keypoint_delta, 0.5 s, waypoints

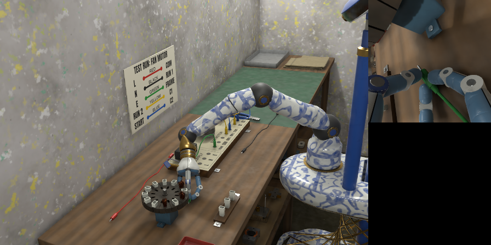R -33 848 1216, -2 63 -78, 1 78 62, 12, tips 0 -20 147, 11 0 143, -11 0 144. Base. Camera 866, -2 41 91, 100 6 0

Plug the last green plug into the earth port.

R516406501503570564492539556t500500501i482497490m519497489 B500500500
